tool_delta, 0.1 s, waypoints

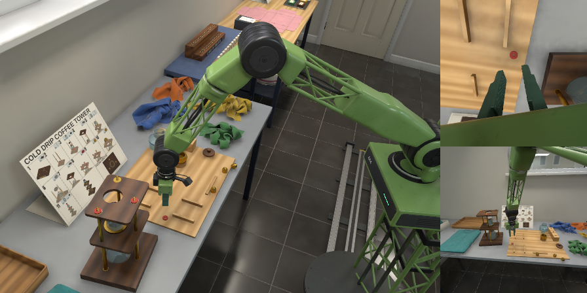R -89 1084 994, 0 100 0, 4 0 -100, 29. Base. Camera 1189, 7 63 78, 99 -10 0

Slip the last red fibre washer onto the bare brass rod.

R500500553499499499500 B500499500
